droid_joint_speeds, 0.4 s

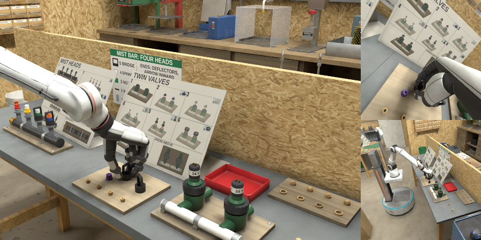R joints 41 23 95 27 50 -85, 608 -334 37, 0 1 -100, 100 9 0, 21, tips 22 46 176, 34 87 178, 9 88 177, -14 58 84, -31 58 75. Torso joints 352. Base. Camera 95 -1225 581, 59 73 -35, 77 -63 0

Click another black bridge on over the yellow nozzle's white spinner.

[-0.06, -0.21, 0.02, -0.18, 0.13, 0.19, 0.96, 0.000, 0.000, 0.000, 0.000, 0.000, 0.000, 0.000, 0.000, 0.000, -0.002, 0.002, -0.006, -0.001, 0.001, -0.004, 0.000, 0.000, 0.000, 0.000]
